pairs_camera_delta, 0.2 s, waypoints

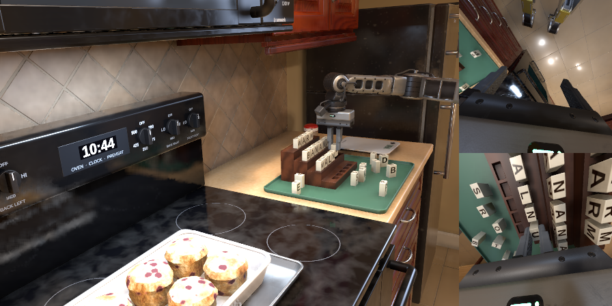R 348 -23 1302, 6 95 29, -83 -12 55, 15. L 557 -76 798, 6 95 29, 25 27 -93, 110. Camera 470, -6 -95 -29

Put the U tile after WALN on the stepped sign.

R: position x=+1 y=+2 z=+0 rotation rx=+0.0 ry=-0.1 rz=+0.0 grip=-15 | L: position x=+0 y=+0 z=+0 rotation rx=+0.0 ry=-0.1 rz=+0.0
